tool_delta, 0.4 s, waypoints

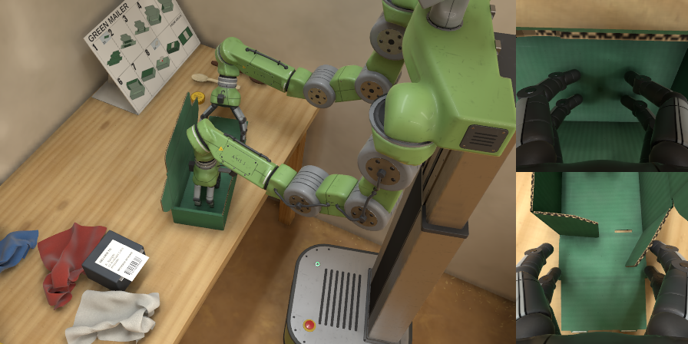R -84 1251 1126, -10 82 -57, -99 0 17, 120, tips 18 -69 147, 18 67 147, -18 67 146, -18 -67 147. L -117 1275 910, -1 100 1, -17 0 -99, 53, tips 18 35 147, 18 -34 146, -18 -35 147, -18 35 146. Base. Camera 2113, 2 79 61, 100 -2 0

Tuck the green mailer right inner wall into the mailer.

R498503500500500500482t500513500i500493500m500491500r500511500 L502502518499501500509t500501500i500493502m500495501r500499501 B500500500
